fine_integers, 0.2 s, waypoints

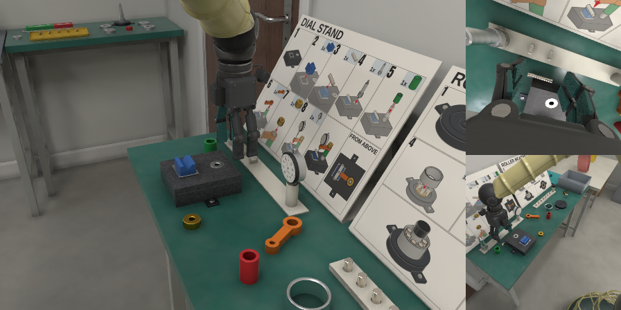R 813 -24 59, 1 0 -100, -6 -100 0, 71. Camera 450 -730 460, 39 79 -48, 89 -45 -1
81286,-2381,5908,-31388,888,-187,7124

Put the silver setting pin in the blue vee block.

81283,-2386,4908,-31395,755,-207,7126
